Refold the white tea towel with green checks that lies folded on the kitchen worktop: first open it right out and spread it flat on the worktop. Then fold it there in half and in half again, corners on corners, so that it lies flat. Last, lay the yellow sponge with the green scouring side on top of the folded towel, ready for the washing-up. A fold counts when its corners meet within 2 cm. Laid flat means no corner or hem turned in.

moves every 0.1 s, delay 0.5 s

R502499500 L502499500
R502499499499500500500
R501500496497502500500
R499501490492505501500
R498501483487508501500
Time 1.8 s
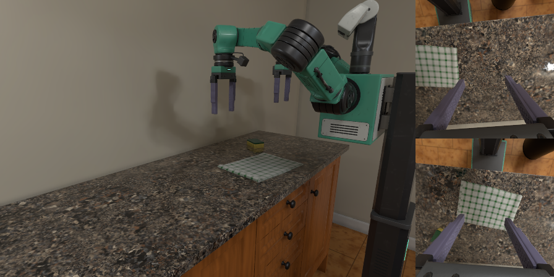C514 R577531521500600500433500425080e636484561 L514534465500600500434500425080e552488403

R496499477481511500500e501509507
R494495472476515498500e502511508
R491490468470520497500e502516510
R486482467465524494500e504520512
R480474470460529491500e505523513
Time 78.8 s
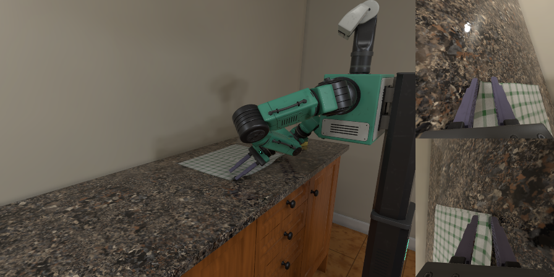C514 R598598569469574559557564449026e681545567 L524598484422561487442436550026e532538434

Re506520481
R500499499e505521478
Re504523475
Re504523471
Re502523468
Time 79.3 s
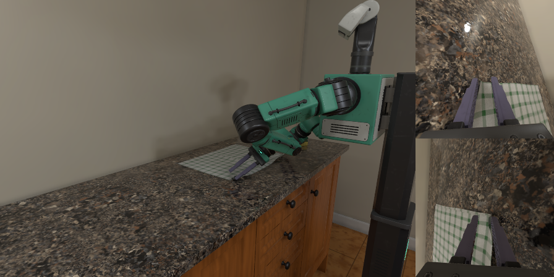C514 R598598568469575559558564449026e684554559 L524598484422561487442436550026e532538434

Re500522465
Re498522462
Re496520460
Re493518458
R501499500e491515457
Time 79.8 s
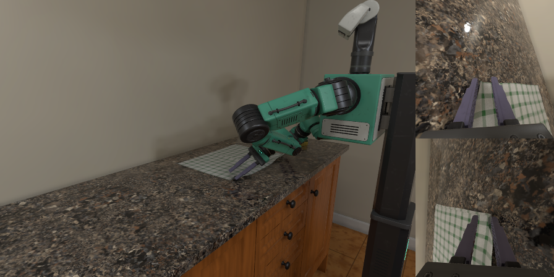C514 R598598568469575559558564449026e687566545 L524598484422561487442436550026e532538434

Re488513456
Re485510455
Re483506455
Re480502455
Re478499456
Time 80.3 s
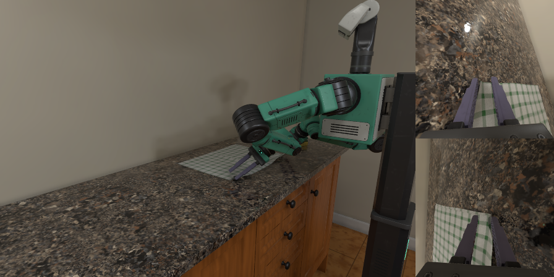C514 R598598568469575559558564449026e685576524 L524598484422561487442436550026e532538434

R502498500500501499503e476498462 L501499498499501500503
R507495503496501495500e473502483 L499495494496501496500
R511492505491501492514e467507505 L496490491492502490515
R510487506486504490500 L491486496489506484500
R507484505483506489500e448509536 L489485501489510482500
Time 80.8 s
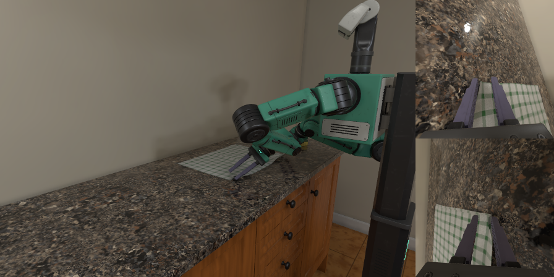C514 R598598568469575559558564449026e676578500 L524598484422561487442436550026e533538434

R503488502488504493500e476506542 L492489501494507488500
Re508504539
Re522502536
Re524499536
Re523495536
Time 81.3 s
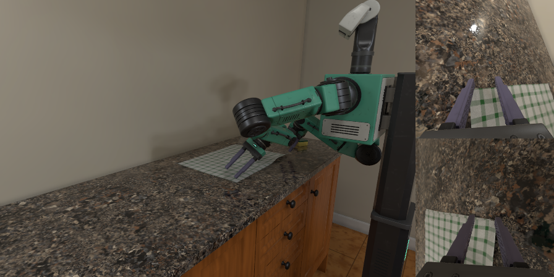C514 R602593571484588545563545436040e655581503 L521593482434574484436457564041e532531426

Re521492535
Re520490535
Re519487535
Re518484534
R500499499499500500513e515481534 L501498501499501499512
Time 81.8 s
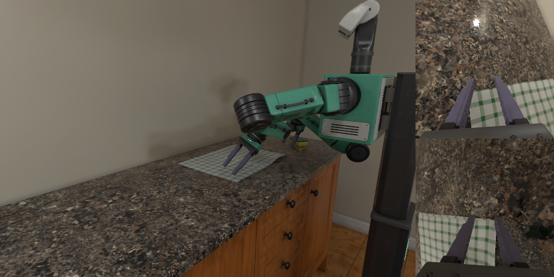C514 R602592571486589542563541434040e664582523 L520592482437576484436460565041e532529424

R491495498493505501500e501471550 L493495514499509493500
R483489499486513501514e486459563 L483490531499519484516
R478486500483518501500e476459554 L477487543500526479500
R475485499482520502506e471469535 L476485547502529478506
R473484495482520503500e468479521 L478485547502529480500
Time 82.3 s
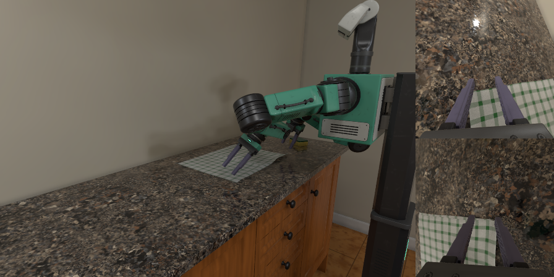C514 R602592571487590542563541433050e674574541 L520592482437576484436461566048e532529424

R472485491483520504500e469485513 L482485548502529482500
R474490485487521504500e471491506 L488489550501528489500
R475496477491522503500e474497501 L493494552500526497500
R477502469494524503500e477497500 L499500554500525505500
R478505463497525503500e479494501 L503504555499525511500
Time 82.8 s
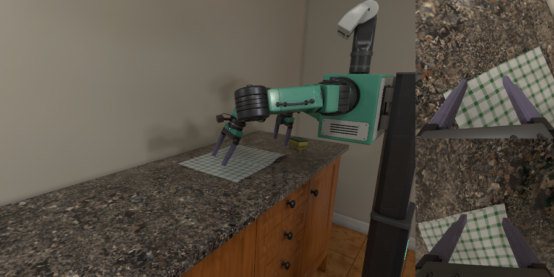C514 R588585570495599516533517407070e661557564 L508586506468594508465480592070e531522425

R479506460498525503500e478491501 L505507555499524514500
R479507460498525502500e476490500 L505507555499524515500
R479508460498526502500e473489499 L505507555499524515500
R478507460498526502500e472488497 L505507556499524514500
R479507461498524502500e472488495 L506507554500523514500
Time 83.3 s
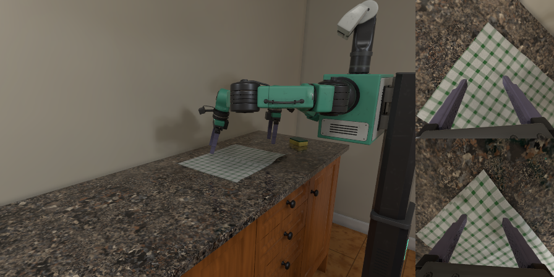C514 R576585557494600506495506400070e648554566 L504585531474595518506483598070e530520446

R481506463498523502500e473488493 L506506551500522513500
R485505471498518502500e478490494 L505505540500518511500
R490503480498513502500e485494495 L504502528500512508500
R495501489499507501500 L503502514500506505500
hold
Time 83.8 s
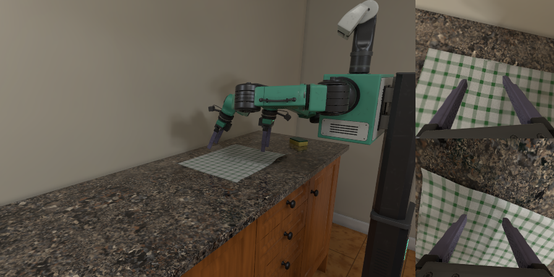C514 R565589536494600506450503413070e633547564 L506588561462587530550493586070e537523469

hold
hold
R505520498 L497519502
R509538498 L493537505
R508535500 L495535504
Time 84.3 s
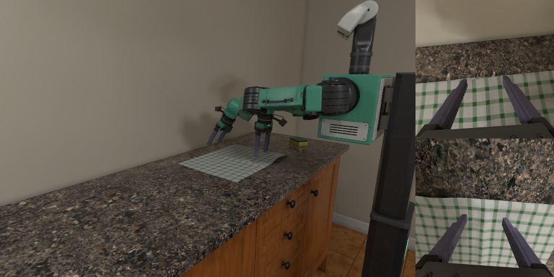C514 R560591527494600506434501425070e626545562 L507590574458583536566501575070e544526479

R503521500500500501500 L499521501
R501509499 L501509498
R501502498500500500496 L502504496500500500497
R501502500 L501504498
R501502502500500500495 L502504500500500499490
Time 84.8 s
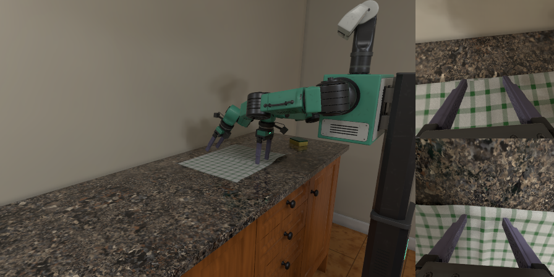C514 R562602527494600506434500425070e630549561 L505601576458583536566500575070e550533484

R502502502
R502502502500500500495 L503504501499500499497
R502502503
R503502503500500500495 L504504502500500499494
R503502503 L504504502
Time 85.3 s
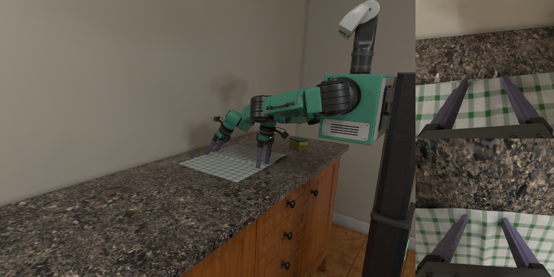C514 R563604527493600506434500425062e630550561 L505603576458582537566500575061e551535484

R502502502500500499495 L504504501500500500495
R502502503 L504504501
R503502503500500500495 L504504501499501499495
R503502503 L505504502
R503502503500500500495 L505504502500500499495
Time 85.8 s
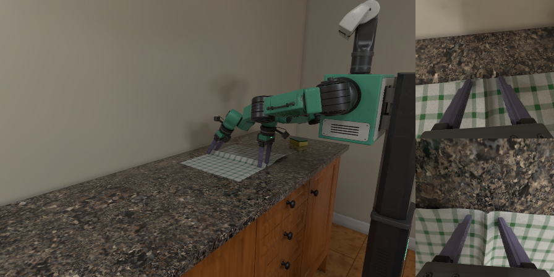C514 R563604528493600506434500425052e631550562 L506603577458583537566500575052e552535485

R503502503 L505504502
R503502502500500499496 L504504501499500499495
R503502503 L504504501
R503502503500500500495 L504504501500500499495
L504504501
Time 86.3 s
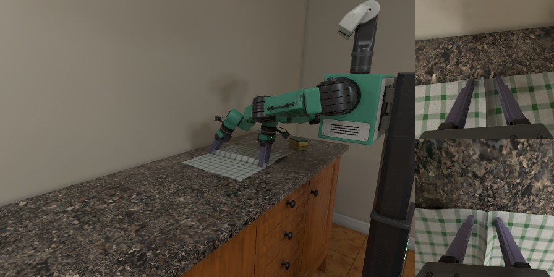C514 R564604529493600506434500425037e633550563 L507603578457582537566500575037e553535486

R502502502500500499494 L504504501500500499495
R503502503 L504504502
R503502503500500500495 L504504502499500499494
R503502503 L505504502
R503502503500500500495 L505504502500500499494
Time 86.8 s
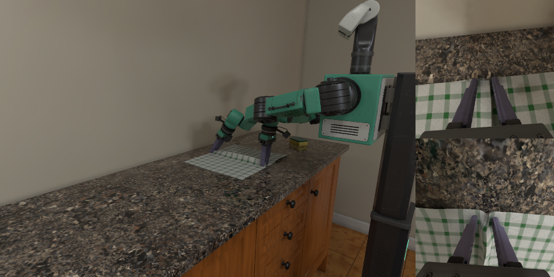C514 R565604530493600506434500425029e634550563 L507603578457582537566500575028e555535487

R503502503500500499500 L504504501
R503502502500500499495 L504504501500501500494
R503502503 L504504502
R503502503500500500497 L504504502500500499493
R503502503 L505504502
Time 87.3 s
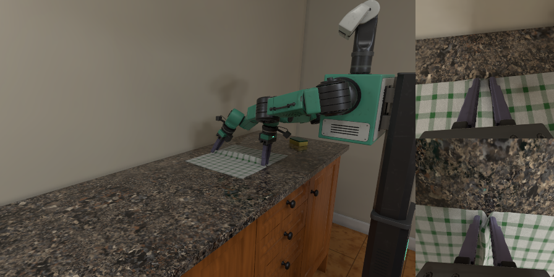C514 R566604531493600506434500425014e635550564 L508603580458583537566500575015e557536489

R503502503 L505504501500500499494
R503502503 L505504501500500499494
R503502502 L504504501500500499494
R503502502 L504504501
L504504501
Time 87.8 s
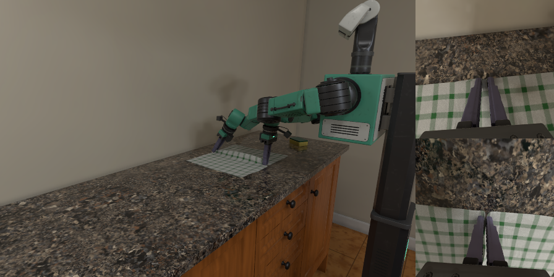C514 R567604532493600506434500425005e636550564 L509603580457582537566500575012e559536490

hold
hold
hold
R501500501 L503501500
R501497501 L503498500
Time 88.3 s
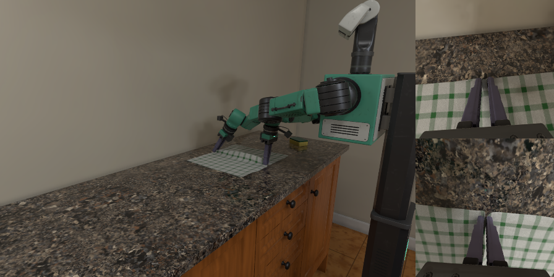C514 R568604533493600506434500425005e637550565 L510603581457582537566500575012e560536491

R501491501 L502493499
R501485499 L501486498
R501483498 L501482497
R501484498 L502483496
R501490499 L501489497
R501496499500500499500
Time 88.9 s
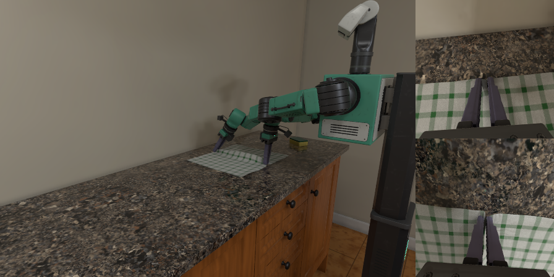C514 R568603533493600506434500425005e637549565 L510602582458583537566500575011e559535490

hold
hold
hold
R500494502501498500500 L499494495501498500500
R500487507503494499500 L494487493502495499500
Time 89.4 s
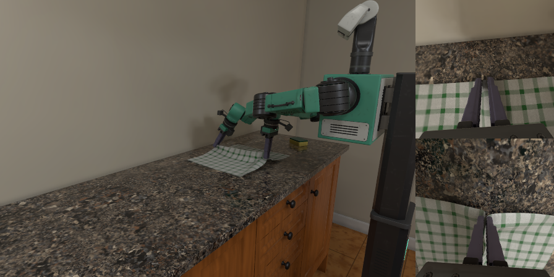C514 R568597533494600506434500425005e636547566 L510596582458583537566500575011e555532488

R500477514505490497500e495480507 L488477490504490497500e489486493
R500469520506487496500e493467510 L484470488506486496500
R500464524507485496500e496458512 L481465485507484496500
R500462524508484496500e498457510 L481463485508484496500
R500461524508483496500e499455507 L481462485508484496500
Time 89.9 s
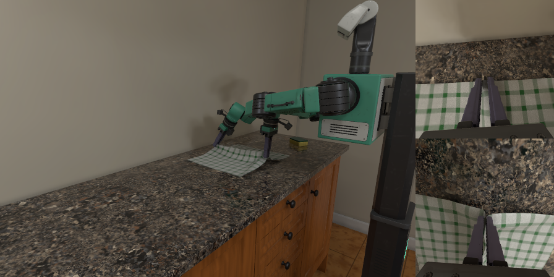C514 R568594535494600507437502423005e635546566 L509593581457583537564498577011e553531487

R499462525508483496500e500461504 L481463484508483496500
R497467527509482497500e503472502 L484468483508482497500
R494473528509481498500 L488474481509481499500
R490480529510481500500 L493480479509480501500
R487485529511480502500 L496484477510479502500
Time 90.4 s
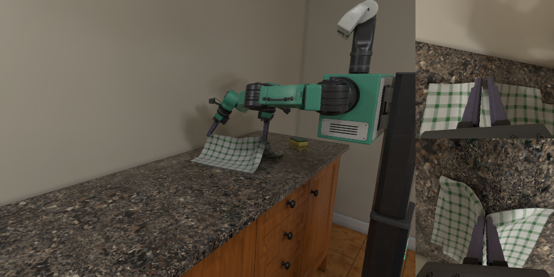C514 R567576547497598519461516409005e634525571 L499576574453581535539483590011e545521480

R486488529511478502500 L499488476510478502500
R486488530511478502500 L499488476510478502500
R486488530511479503500 L500488477510478503500
R486488529511479503500 L500489476510478503500
R485488529511478503500 L500489476510478502500
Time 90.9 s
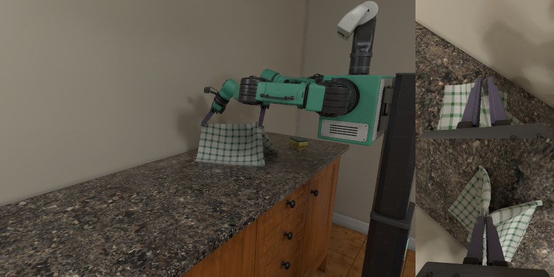C514 R562563562489594534494533406005e636516573 L493563564442576531506466594012e539517472

R485488528511478503500 L499489475510478502500
R486488528511478503500 L500489475510478503500e499498498
R486488527511479503500 L500489476510479503500e499498498
R486489524509482504500 L500490481509482502500e500499500
R485491521508485504500 L499492486507485502500
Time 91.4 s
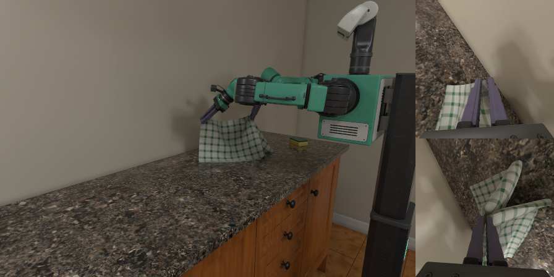C514 R554557579470585543528551419005e643516574 L493556552429568519472448581012e536517466

R485493518506489503500 L497493493505488503500
R486495515505492503500 L496495499504492503500
R486495512504494504500 L496497502503494503500
R488496510503495504500 L497496502503495503500
R491496507502496503500 L498496501503497503500
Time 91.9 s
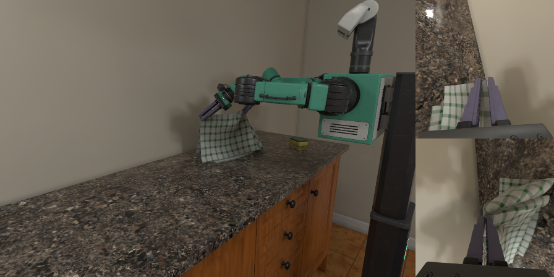C514 R546551593450575543550565443005e649516576 L492551541422562504450435557012e535517465

R495497504 L499497500502498502500
R498497501501499501500
hold
R500499499
hold
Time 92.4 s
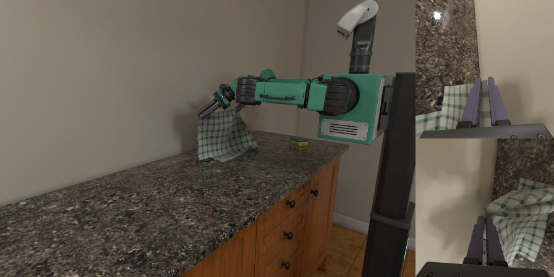C514 R539550600442570541552571453005e648517576 L490549542419558498448429547012e537517469

hold
hold
hold
hold
hold
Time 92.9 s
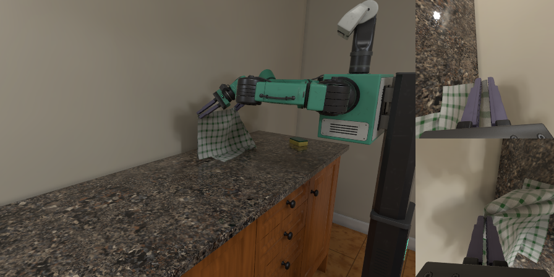C514 R538549600441569541552572454005e648517576 L490549543418558498448428546012e537517469

hold
hold
hold
R504493495499500499500 L503493495499500499500
R507485491498500498500 L506485490498500498500
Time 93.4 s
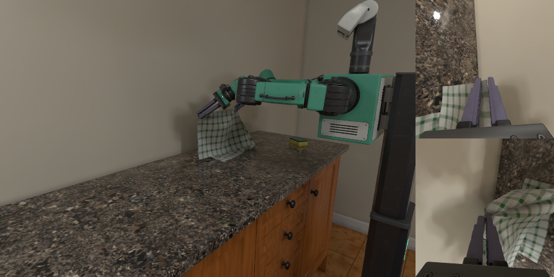C514 R538549600441569541552572454005e648517576 L490549543418558498448428546012e537517469

R511473484497500496500 L511474484497500496500
R515466478495500494500 L515467478495499495500
R519468473494500493500 L519468473494499493500e498480490
R522476469493499492500 L522475469493500492500e498475486
R527490465492500491500 L527489465492500491500e498474481
R531503462492500491500 L531502462491499491500e499475478
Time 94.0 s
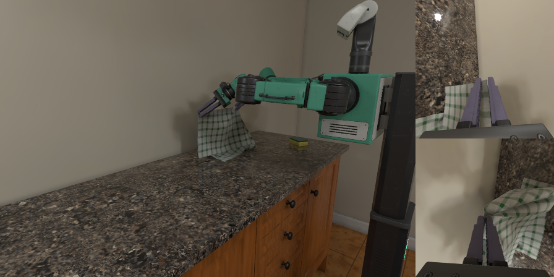C514 R540546598442571540553570452005e648514575 L491545540420559497447430548012e536514467

R533511460492500490500 L533511460491499490500e500476477
R534514459491500490500 L535514459491499490500e502477477
R534516459491500490500 L535516458491499490500e504478478
R534518460491500490500 L534518458490499489500e506478480
R531523464491500490500 L531524462491499489500e507480483
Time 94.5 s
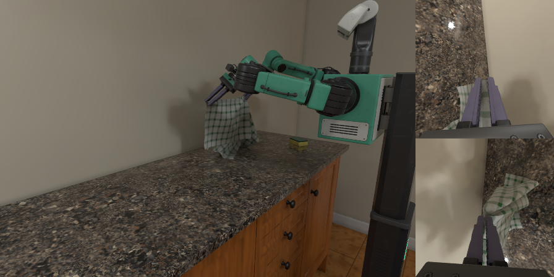C514 R551534583452583530562556445005e651508575 L503534525428569490439444555012e535502457

R527531468491500490500 L527530467492499490500e505488489
R522539473492500491500 L522538473492499491500e499501495
R518544477492500492500 L518544477492499492500e494511501
R516546480493500492500 L516547480493499492500e493515504
R515547481494500493500 L516547481494500493500
